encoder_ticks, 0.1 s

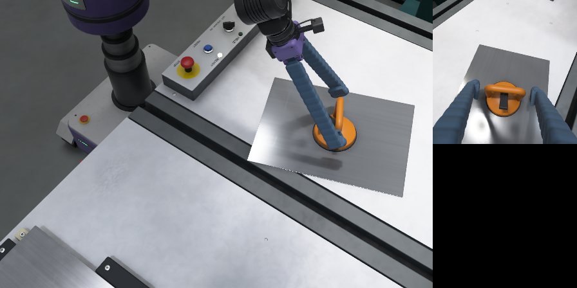R joints -80 52 94 -117 -20 -95, 74 926 85, -22 44 -87, 89 45 0, 138. Torso joints 225. Camera 860 1193 1153, -42 -37 -83, -60 80 -5
1142,2644,3115,716,1824,968,138,225

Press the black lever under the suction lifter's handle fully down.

1150,2614,3133,618,1809,1053,138,225
